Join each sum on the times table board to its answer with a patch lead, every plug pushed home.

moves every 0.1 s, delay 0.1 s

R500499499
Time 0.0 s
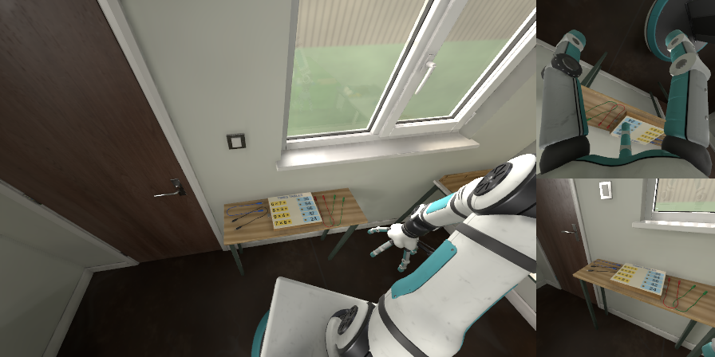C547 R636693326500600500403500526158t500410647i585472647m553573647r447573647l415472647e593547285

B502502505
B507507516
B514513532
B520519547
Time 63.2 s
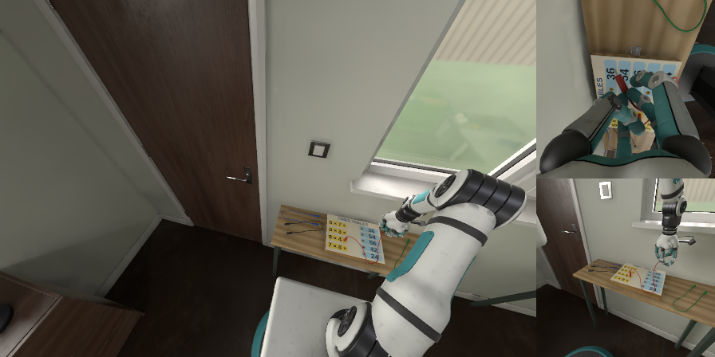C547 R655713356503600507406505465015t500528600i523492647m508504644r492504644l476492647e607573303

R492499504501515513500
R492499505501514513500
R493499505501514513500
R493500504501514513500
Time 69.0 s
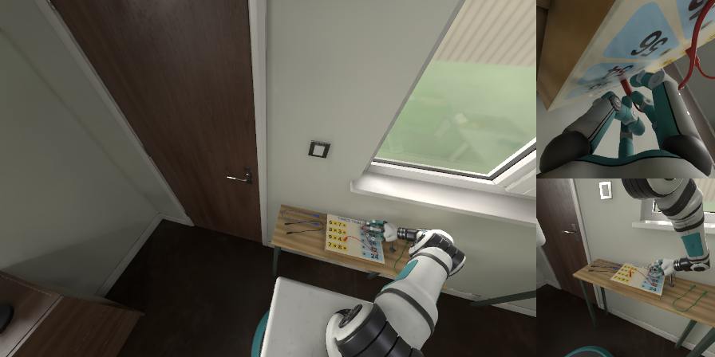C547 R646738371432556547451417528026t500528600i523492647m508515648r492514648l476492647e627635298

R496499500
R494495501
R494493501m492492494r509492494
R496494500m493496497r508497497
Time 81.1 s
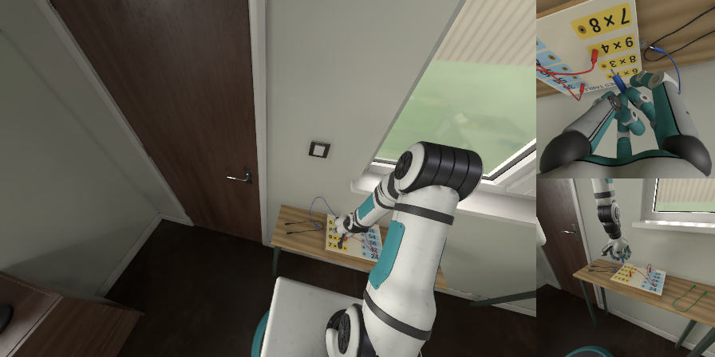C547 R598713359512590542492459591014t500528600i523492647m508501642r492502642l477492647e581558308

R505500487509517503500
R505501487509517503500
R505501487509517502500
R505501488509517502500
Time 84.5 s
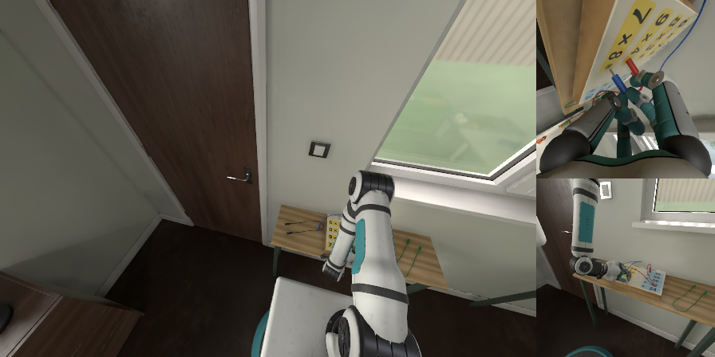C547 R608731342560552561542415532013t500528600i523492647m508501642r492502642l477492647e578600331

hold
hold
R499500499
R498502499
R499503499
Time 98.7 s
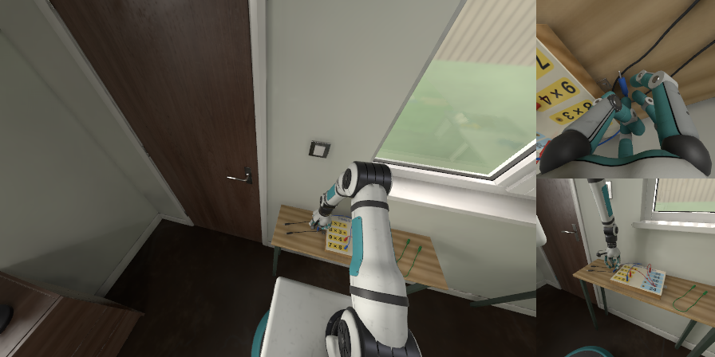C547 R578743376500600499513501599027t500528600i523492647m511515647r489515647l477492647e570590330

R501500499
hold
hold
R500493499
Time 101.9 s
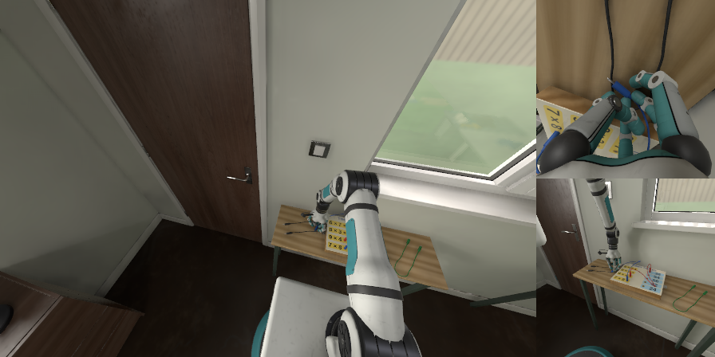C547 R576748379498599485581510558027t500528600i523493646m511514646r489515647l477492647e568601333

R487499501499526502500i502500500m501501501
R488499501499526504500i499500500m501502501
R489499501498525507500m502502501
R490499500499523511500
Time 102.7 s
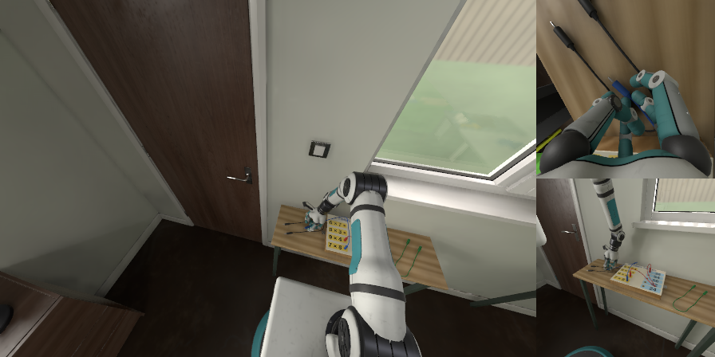C547 R564748380459591494591541501027t500528600i523493646m511514646r489514646l477492647e577603332

R489499498504498523500m502501502
R491500498503496518500
R495500497502496512500m500502501
R497501498501498506500m499504501r500500501
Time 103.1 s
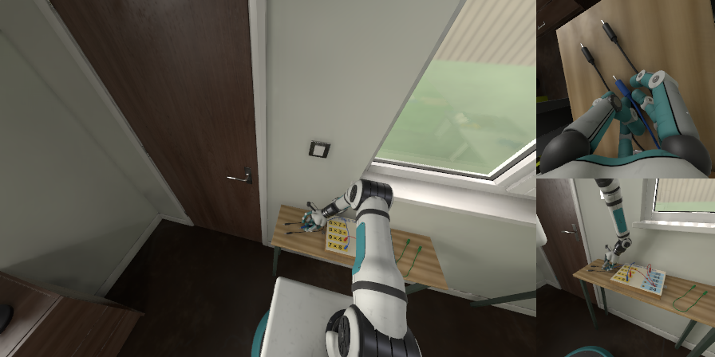C547 R560747380438578495578562506027t500528600i523493646m512513647r489514646l477492647e582611331

Rm498505500
R500502498500499501500m498506500r500501501
Rm498507500r500502501
Rm498508501r500504501
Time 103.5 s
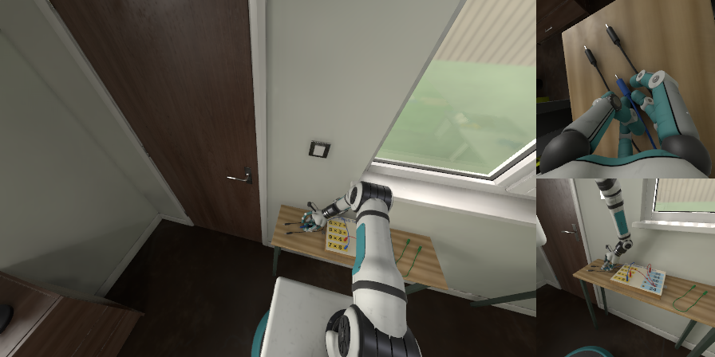C547 R560747380436577495576564506025t500528600i523493646m510514645r490513646l477492647e583613331

Rm499509502r499506501
Rm500509504r499508502
R500501498m500507503r499509502
Rm495494499r508493496
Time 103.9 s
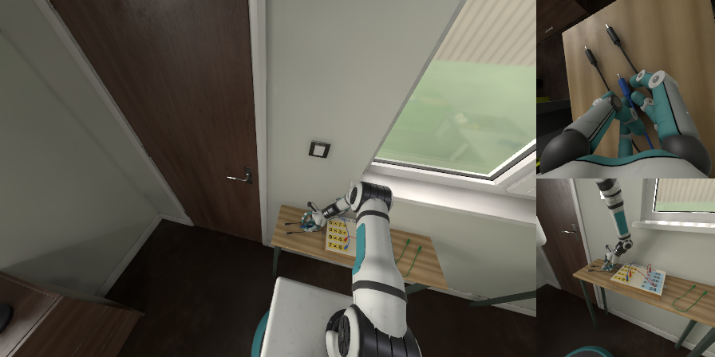C547 R560747380436577495576564506027t500528600i523493646m509515646r489515646l477492647e583613332

Rm496493499
Rm497492499
Rm494492496r506495497
Rm492492495
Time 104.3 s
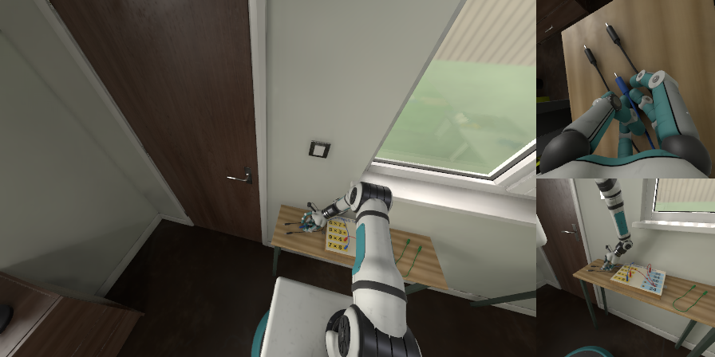C547 R559748380436577495576564506019t500528600i523493646m510508646r492508644l477492647e583613331

Rm492494495
Rm492497497r506499499
Rm493499498r507500499
hold
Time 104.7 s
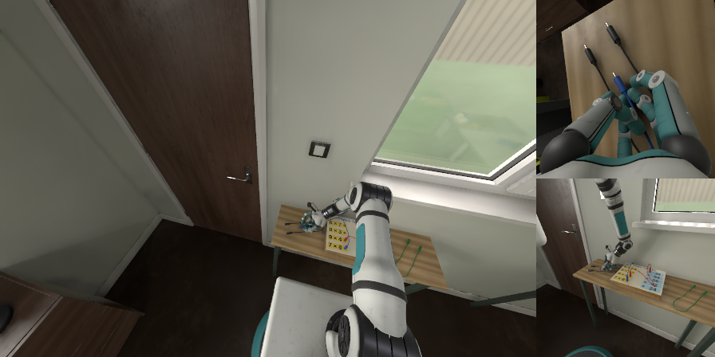C547 R559748380436577495576564507017t500528600i523493646m509506645r492507644l477492647e583613331

hold
Rm487491491r511491492
Rr512491491
Rm487493491
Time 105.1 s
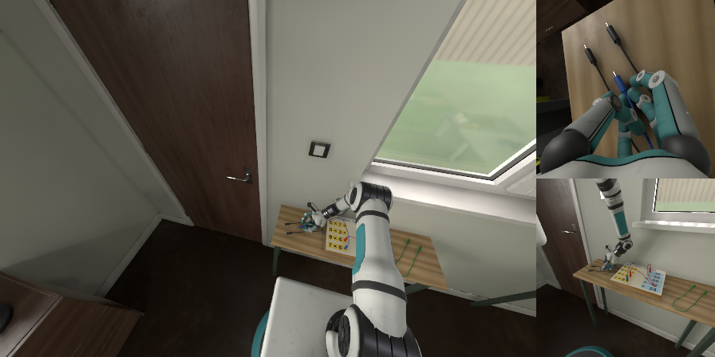C547 R560748380436577495576564507014t500528600i523493646m508502644r492502643l477492647e583613331

Rm488498494r512498494
Rm488500495r512500495
Rr512500496
hold
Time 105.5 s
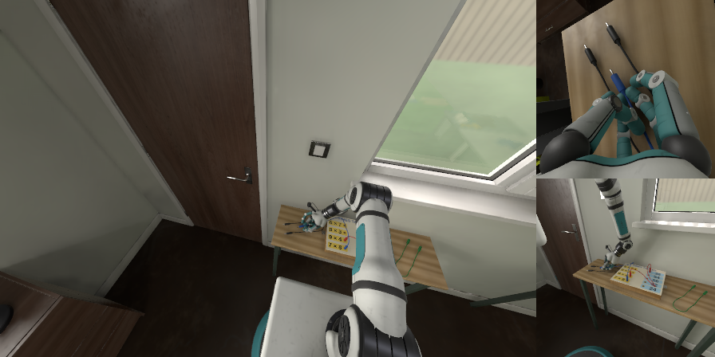C547 R560748380436577495576564507014t500528600i523493646m508501643r493502642l477492647e583613331

hold
hold
R500497499
R500495499
R501491499
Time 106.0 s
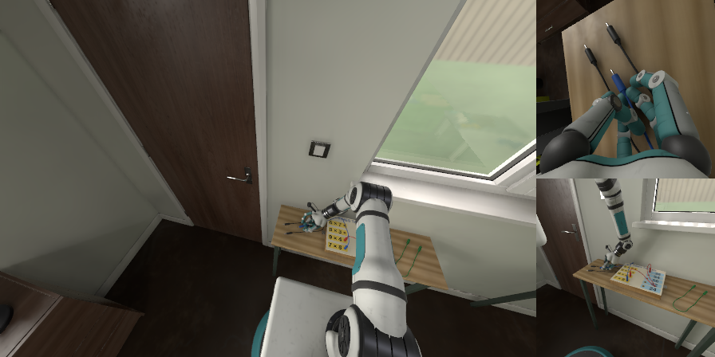C547 R559747380436577495576564507014t500528600i523493646m509502643r493502642l477492647e583612331

R500487497
R499481489498501501500
R499475480497501501500
R501467470497500499500
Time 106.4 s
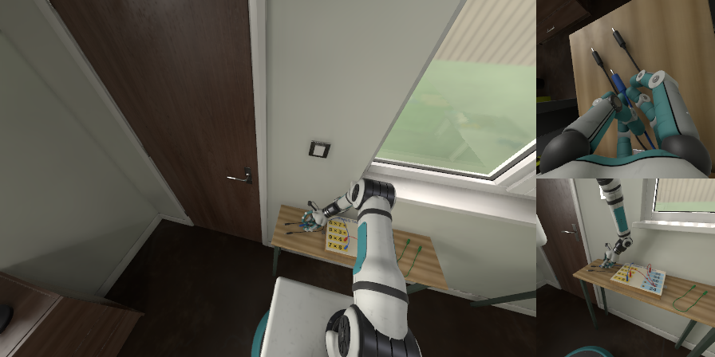C547 R559741377436576494576565505014t500528600i523493646m509502643r493502642l477492647e583604330

R504462464497498497500
R510462462500493493500
R516465464503489488500
R519470468505488486500
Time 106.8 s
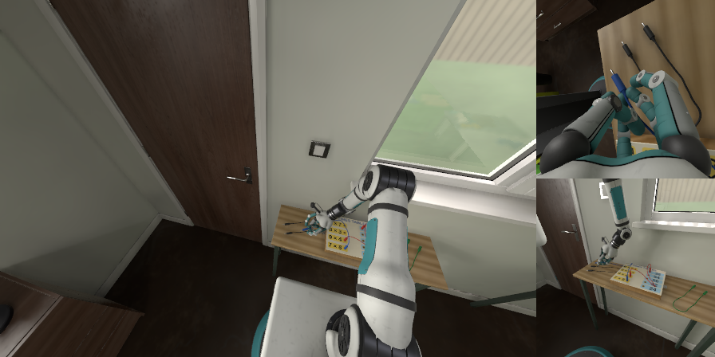C547 R562726362442581490581558509014t500528600i523493646m508502643r493502642l477492647e582581323

R519476473506487486500
R520481477506486486500
R521483480506486487500
R522485482507487487500
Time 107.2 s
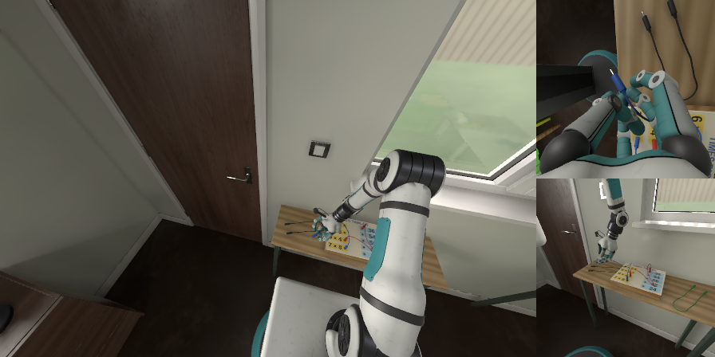C547 R571717351462592489587539529014t500528600i523493646m508502643r493502642l477492647e580566315

R522487483508486487500
R522488484508486487500
R523489486507486488500
R523491487507486488500
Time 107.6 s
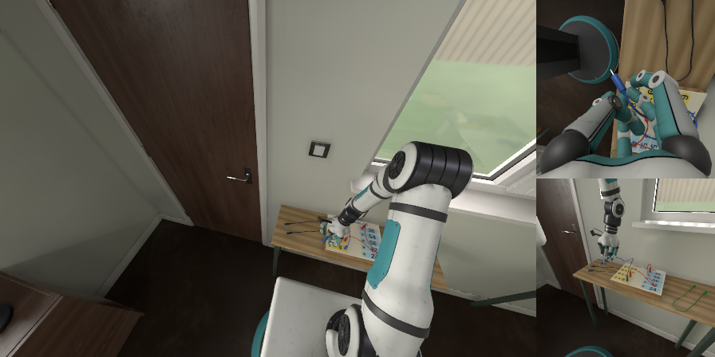C547 R581712345481598495585519550014t500528600i523493646m508502643r493502642l477492647e578556307

R524492488508486488500
R526492488510489488500
R529493488511492488500
R530494490513498488500
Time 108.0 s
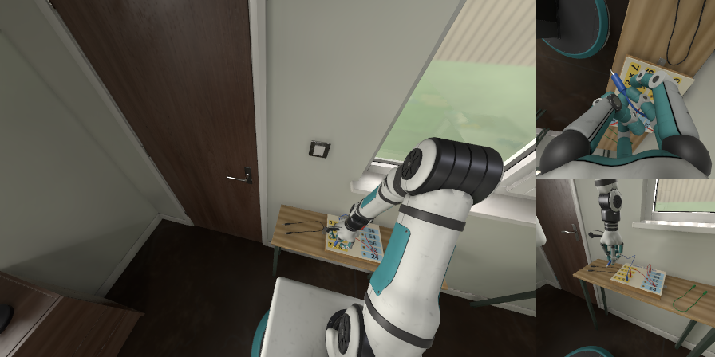C547 R592708340499600506575497566014t500528600i523493646m508502643r493502642l477492647e579550300

R529495492514503490500
R530497493514505490500
R532499494515504489500
R533500495513498488500
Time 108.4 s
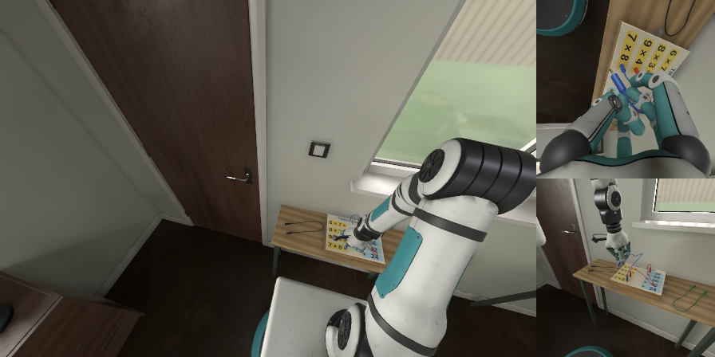C547 R605707338515595526575472560014t500528600i523493646m508502643r493502642l477492647e583549297

R529501498511492488500
R527502501510488488500
R526503502510487489500
R525505504510487490500
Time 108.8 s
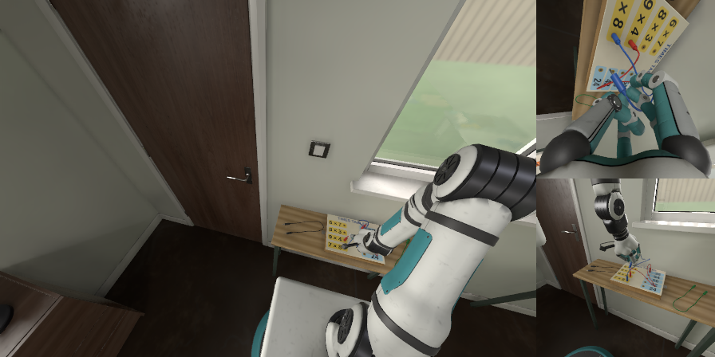C547 R618707339526586544560450562014t500528600i523493646m508502643r493502642l477492647e592554296

R524507506511487491500
R523509508512487491500
R521511509513487492500
R520515512514488492500
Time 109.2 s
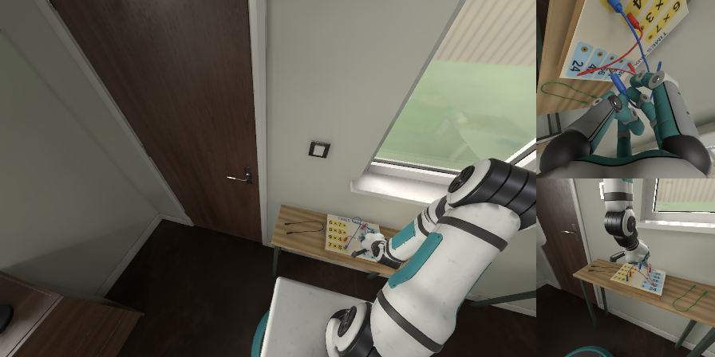C547 R628710343526574562540433563014t500528600i523493646m508502643r493502642l477492647e606564297

R518519513514489493500
R514527514510492495500
R511533514504495498500
R506528510
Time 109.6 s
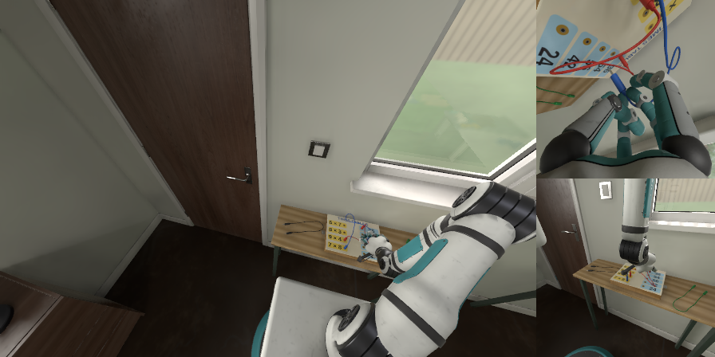C547 R635720350522561576525421556014t500528600i523493646m508502643r493502642l477492647e618582299

R502518504
R500509500500500500500
hold
hold
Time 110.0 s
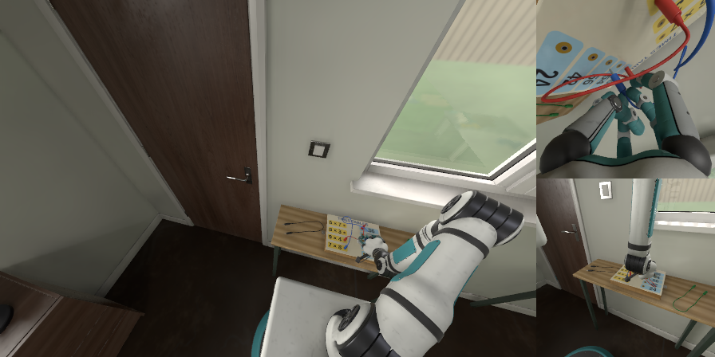C547 R636728352521561577525421556014t500528600i523493646m508502643r493502642l477492647e620588301

hold
hold
hold
R498499500
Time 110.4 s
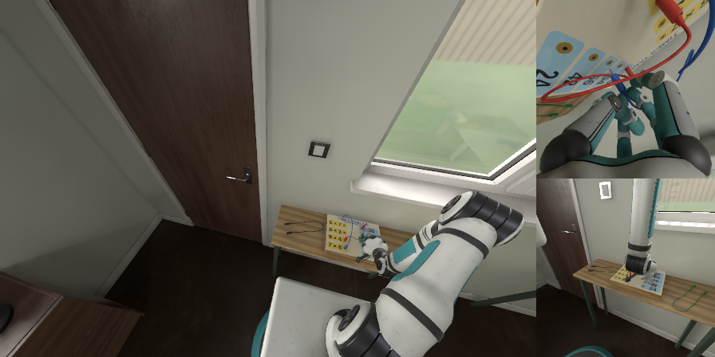C547 R636728352521561577525421556014t500528600i523493646m508502643r493502642l477492647e619588301

hold
hold
hold
hold
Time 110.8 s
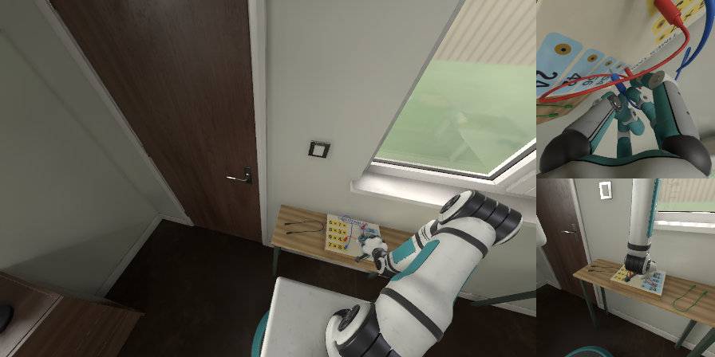C547 R636728352521561577525421556014t500528600i523493646m508502643r493502642l477492647e619588301

hold
R501501502499500501500
R502503504498500503500
R502504505498500503500
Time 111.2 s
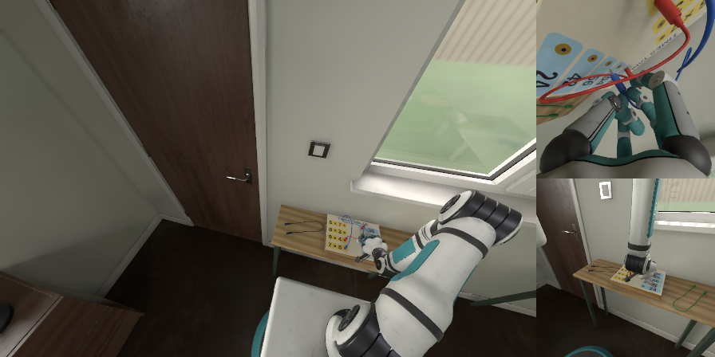C547 R636728353520562576526422557014t500528600i523493646m508502643r493502642l477492647e619588301

R502503505498500503500
R501502503498500502500
R500501501
hold
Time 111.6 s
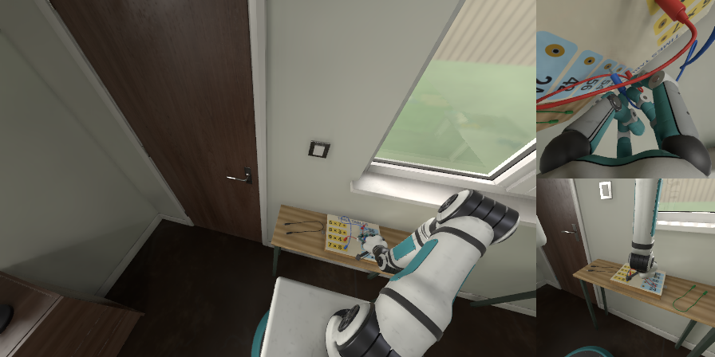C547 R637730354518565574529424559014t500528600i523493646m508502643r493502642l477492647e618588302

hold
R500499499
hold
hold
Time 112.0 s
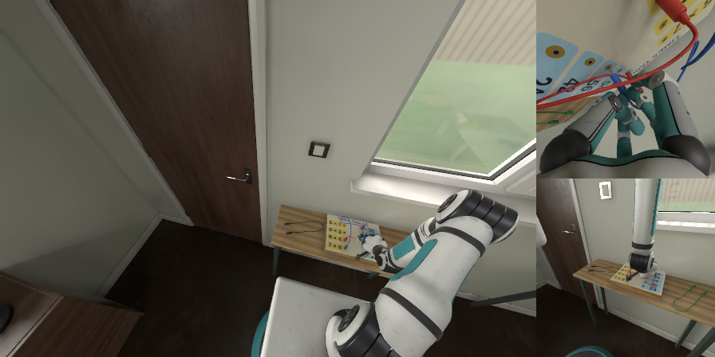C547 R637730354518565574529424559014t500528600i523493646m508502643r493502642l477492647e619588302

R500500500
R500501500
R500502499
R499502499
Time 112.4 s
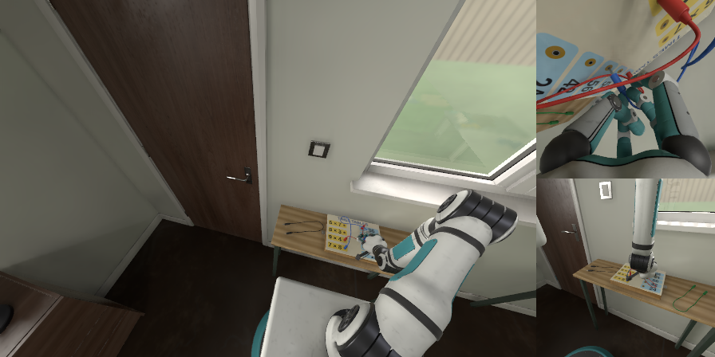C547 R637731355518565574529424559014t500528600i523493646m508502643r493502642l477492647e619589302

R499502499
R500502499
R500502499
hold
